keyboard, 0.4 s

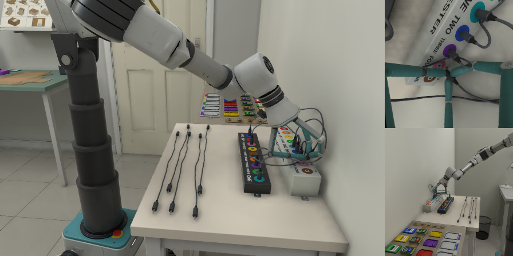R 323 358 637, 58 81 -11, 81 -58 0, 10, tips 0 -13 166, 9 5 167, -10 5 166. Base. Camera 426, 0 38 93, 100 0 0

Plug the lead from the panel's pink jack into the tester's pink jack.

> a1 f3 x10
